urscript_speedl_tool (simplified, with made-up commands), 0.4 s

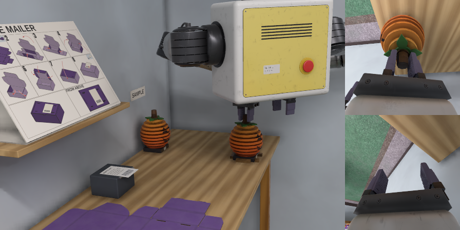R 456 406 1640, 0 100 0, -37 0 93, 79. L 284 416 1575, 0 100 0, -78 0 63, 28. Base. Camera 592, -1 24 97, 100 5 0

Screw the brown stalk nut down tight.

right: speedl(in_tool([0.000, 0.000, 0.000, 0.00, 0.00, 0.00]), a=5)
right: rq_move(41)
left: speedl(in_tool([0.001, 0.002, 0.000, 0.00, 0.00, -0.01]), a=5)
left: rq_move(66)
set_base([0.000, 0.000, 0.000])
